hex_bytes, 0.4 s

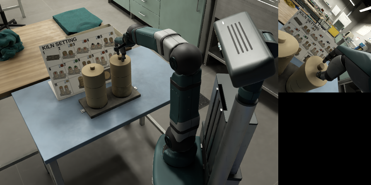R -92 752 1120, -6 99 12, -45 -14 88, 23, tips 15 20 124, 16 71 125, 6 44 72. Base. Camera 1006, 0 66 75, 100 0 0

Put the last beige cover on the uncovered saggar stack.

8077DE58C83B80B802C6F7FE8237FA8008008008027FD80C800800800
